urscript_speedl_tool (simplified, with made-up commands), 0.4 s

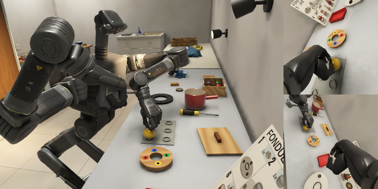R -92 234 495, 0 100 0, 85 0 53, 1, tips 18 34 107, 19 59 108, 7 43 74, -10 40 66, -22 39 60. L 8 483 832, 0 100 0, -51 0 86, 0, tips 18 -34 106, 19 -56 108, 7 -43 71, -10 -40 62, -21 -40 56. Base. Camera 1316, -2 35 93, 100 5 0

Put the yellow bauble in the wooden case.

right: speedl(in_tool([0.000, 0.000, 0.000, 0.00, 0.00, 0.00]), a=5)
right: rq_move(251)
right: set_thumb([0.000, 0.000, 0.000])
right: set_index([0.000, 0.000, 0.000])
right: set_middle([0.000, 0.000, 0.000])
right: set_ring([0.000, 0.000, 0.000])
right: set_little([0.000, 0.000, 0.000])
left: speedl(in_tool([0.000, 0.002, -0.060, 0.00, 0.00, 0.00]), a=5)
left: rq_move(255)
left: set_thumb([0.000, 0.003, 0.002])
left: set_index([0.000, -0.001, 0.003])
left: set_middle([0.000, 0.000, -0.006])
left: set_ring([0.000, -0.001, -0.002])
left: set_little([0.000, 0.000, 0.000])
set_base([0.000, 0.000, 0.000])
